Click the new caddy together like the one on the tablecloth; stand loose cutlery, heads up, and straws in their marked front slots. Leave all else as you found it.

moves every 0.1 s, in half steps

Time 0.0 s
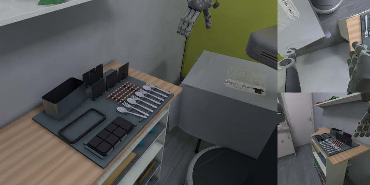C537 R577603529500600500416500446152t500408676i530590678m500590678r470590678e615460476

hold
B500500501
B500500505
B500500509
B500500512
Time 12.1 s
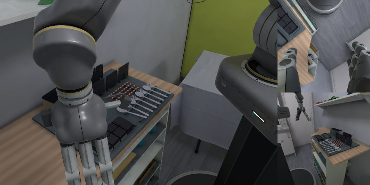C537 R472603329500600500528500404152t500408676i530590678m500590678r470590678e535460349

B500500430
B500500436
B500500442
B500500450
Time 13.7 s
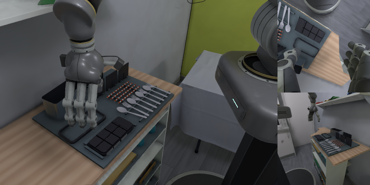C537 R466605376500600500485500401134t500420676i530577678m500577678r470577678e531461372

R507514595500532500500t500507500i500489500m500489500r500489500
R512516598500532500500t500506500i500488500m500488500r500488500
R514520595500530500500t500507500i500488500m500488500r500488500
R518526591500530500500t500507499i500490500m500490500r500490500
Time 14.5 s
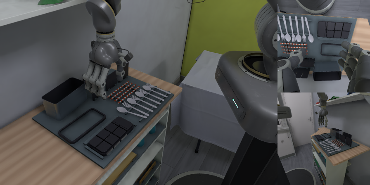C537 R475617418500600499441499419099t500436676i530559678m500559678r470559678e526467389

R532540577500528500500t500501500i500499500m500499500r500499500
R532538568503526500500t500503500i500498500m500498500r500498500
R530534561503526500500t500512500i500496500m500496500r500496500e487522528
R524526546500520500500t500503500i500501500m500501500r500501500e491518524
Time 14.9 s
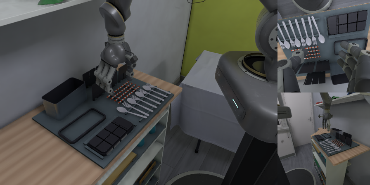C537 R482625432500600500426500433090t500442676i530555678m500555678r470555678e523472398

R517518530500512500500i500502500m500502500r500502500
R507508514
R502502504
hold
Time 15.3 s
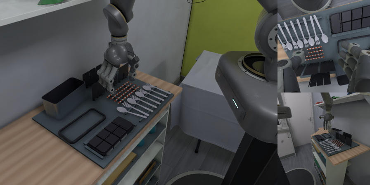C537 R483627435500600500424500436094t500440676i530558678m500558678r470558678e522474401

hold
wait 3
Re507502495
hold
R501498498e509506492
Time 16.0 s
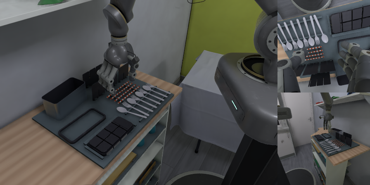C537 R483627435500600500424500435094t500440676i530558678m500558678r470558678e523474400

Re512506492
R500500500500502500500e512510492
Re512510492
R500498500e513510490
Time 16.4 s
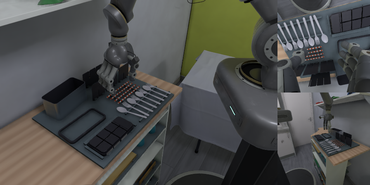C537 R483627435500600500423500436094t500440676i530558678m500558678r470558678e526476398

Re515512489
Re516514487
R500500500e517516489
Re519518487
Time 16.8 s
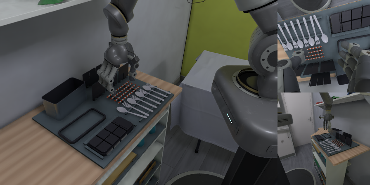C537 R483626435500600500423500436094t500440676i530558678m500558678r470558678e529479396

Re519520487
Re522520487
Re522522487
Re522524487
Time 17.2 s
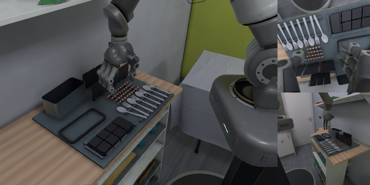C537 R483626435500600500423500436094t500440676i530558678m500558678r470558678e534484393

Re522524487
Re520526488
Re520526488
Re520526488
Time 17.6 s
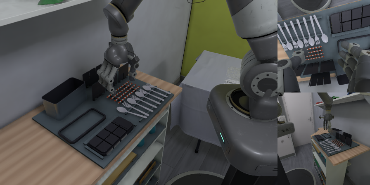C537 R483626435500600500423500436094t500440676i530558678m500558678r470558678e539489390

Re522526490
Re520528491
Re519528490
Re519528490
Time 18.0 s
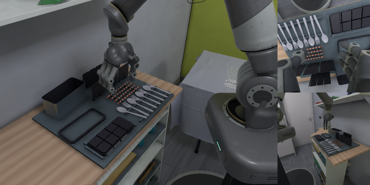C537 R483626435500600500423500436094t500440676i530558678m500558678r470558678e544495387

Re519530490
Re519532490
Re519532493
Re519532493
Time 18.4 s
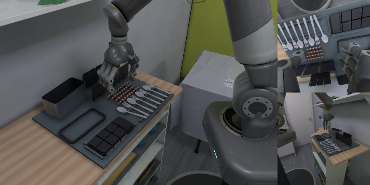C537 R483626435500600500423500436094t500440676i530558678m500558678r470558678e548502385

Re518532491
Re516532493
Re516532493
Re515534494
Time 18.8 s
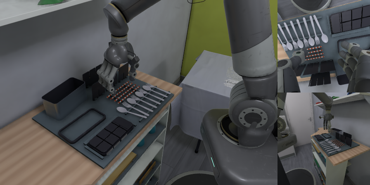C537 R483626435500600500423500436094t500440676i530558678m500558678r470558678e553509383

Re515534494
Re514534493
Re512534495
Re512534495
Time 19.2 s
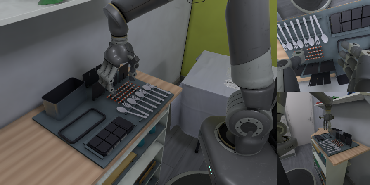C537 R483626435500600500423500436094t500440676i530558678m500558678r470558678e556517382

R500502500e511530496
Re507524498
Re505520497
Re505518497
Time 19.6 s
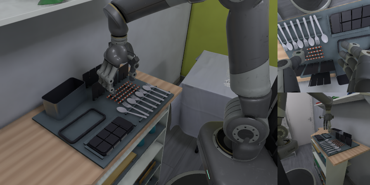C537 R483626435500600500423500436094t500440676i530558678m500558678r470558678e558522381

Re506516499
Re504514498
hold
R500502500e503508500
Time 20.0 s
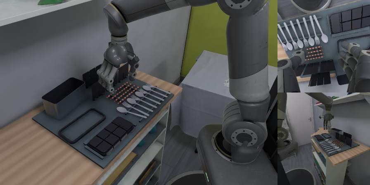C537 R483626435500600500423500436094t500440676i530558678m500558678r470558678e559525381

Re503508500
hold
hold
hold
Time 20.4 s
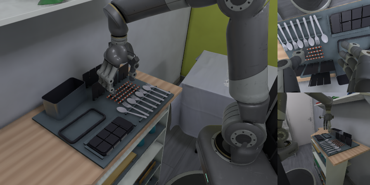C537 R483626435500600500423500436094t500440676i530558678m500558678r470558678e560526381

R499502502t500501500i500499500m500499500r500499500
R495502509500508503500t500509500i500491500m500491500r500491500
R487502518499520504500t500512500i500488500m500488500r500488500
R480504530499532507500i500488500m500488500r500488500
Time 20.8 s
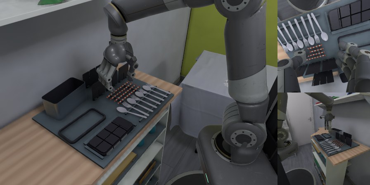C537 R481627438498600500417498445078t500448676i530549678m500549678r470549678e558527381

R471506538499542510500t500511500i500488500m500488500r500488500
R470506542500548513500t500511500i500488500m500488500r500488500
R467506546500550513500t500511500i500488500m500488500r500488500
R467506546500550513500t500512500i500488500m500488500r500488500
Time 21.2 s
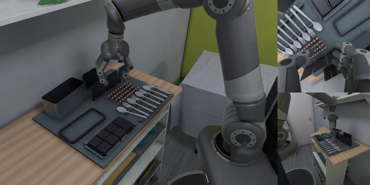C537 R474628448489599502403490479053t500459676i530536678m500536678r470536678e553529385

R467506546501550514500t500512500i500488500m500488500r500488500
R470506545501550514500t500511500i500495500m500495500r500495500
R468506544501550514500t500506500i500495500m500495500r500495500
R466506544500550513500t500501500i500499500m500499500r500499500
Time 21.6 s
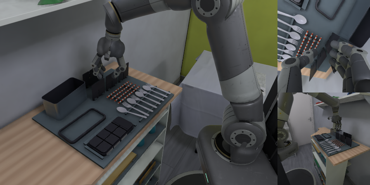C537 R466630458482598507404481518034t500470676i530527678m500527678r470527678e547531387

R466506544500548513500t500504498i500496499m500496499r500496499
R466506544503546513500t500501500i500499500m500499500r500499500
R466508544501544511500t500505499i500498500m500498500r500498500
R455510554499534510500t500507498i500498499m500498499r500498499
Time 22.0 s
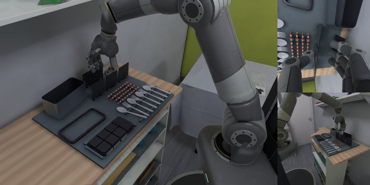C537 R458631468477596514417473549030t500472675i530525678m500525678r470525678e540535389

R448514566501522506500t500509498i500496499m500496499r500496499
R440516572t500499500i500501500m500501500r500501500
R438516571t500496502
R453514557
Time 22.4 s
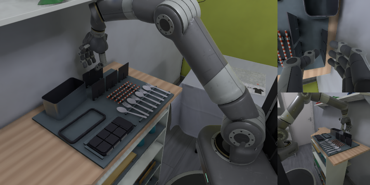C537 R445635484478596516421473555027t500474675i530525678m500525678r470525678e527547399

R469510537t500497501
R484502516
hold
hold
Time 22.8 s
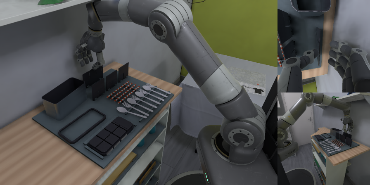C537 R442635487477596516421472555030t500473676i530526678m500526678r470526678e523552404

hold
R501508498498500499500t500504500i500497500m500497500r500497500
R501518498497502495500t500505500i500496500m500496500r500496500
R501532498494502492500
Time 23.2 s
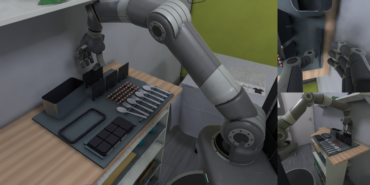C537 R442638487480597514421475556024t500476676i530523678m500523678r470523678e522553404

R503540497493500489500t500505500i500496500m500496500r500496500
R504536498495500491500t500505500i500496500m500496500r500496500
R503522500497500495500t500505500i500496500m500496500r500496500
R503510500497500497500t500505500i500496500m500496500r500496500
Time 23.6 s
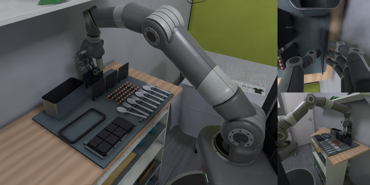C537 R443645486485598511420482557015t500481676i530519678m500519678r470519678e519558407

Rt500505500i500496500m500496500r500496500
Rt500505500i500496500m500496500r500496500
Rt500505500i500496500m500496500r500496500
Rt500505500i500496500m500496500r500496500
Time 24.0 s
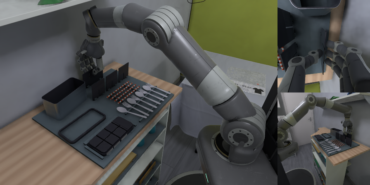C537 R443645486485598510420482557005t500486676i530514678m500514678r470514678e518558407

Rt500505500i500496500m500496500r500496500
Rt500504500i500496500m500496500r500496500
Rt500499500i500496500m500496500r500496500
R501496498t500504498i500499499m500499499r500499499
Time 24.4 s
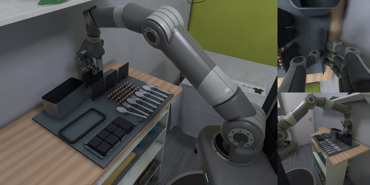C537 R443645486485598510420482557000t500487676i530511678m500511678r470511678e518558407

R501490498t500513494i500495498m500495498r500495498
R500482500t500522489i500492496m500492496r500492496
R500476500t500522489i500490496m500490496r500490496
R501480498t500521489i500489495m500489495r500489495
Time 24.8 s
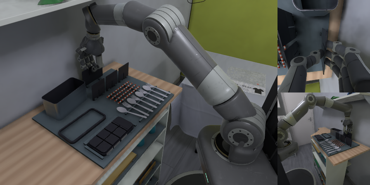C537 R443641486485598510420482557000t500491675i530511678m500511678r470511678e519557407

R501486498
hold
hold
hold
R505488497505500507500
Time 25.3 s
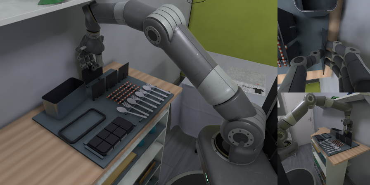C537 R444640486485598510420482557000t500491675i530511677m500511677r470511677e519557407

R511474491513500516500
R520456483519500527500
R522448480523500532500e576416434
R526446475525500536500e585422433
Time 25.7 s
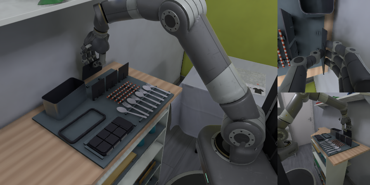C537 R447631484468592523425460553000t500491675i530511677m500511677r470511677e532542396

R527446468525500536500
R527454449518500523500
R521464429
R512476414498500496500
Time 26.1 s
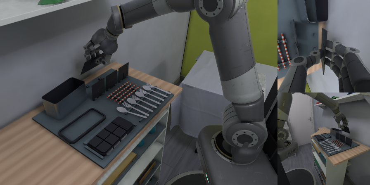C537 R452621472452581534434441546000t500491675i530511677m500511677r470511677e550530383

R511482405493500489500
R511484400490500487500
R511486397490500484500
R514490399490500484500
